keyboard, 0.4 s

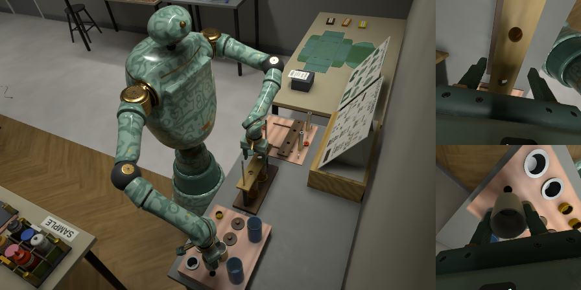R -147 1055 460, 0 100 0, -53 0 85, 53. L 49 1028 891, 0 100 -1, -89 1 45, 74. Base. Camera 1234, -8 72 69, 99 11 0

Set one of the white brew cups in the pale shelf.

R> d50 r55 w30 x5 L> d14 r75 w6 k3 q9 j1 x28
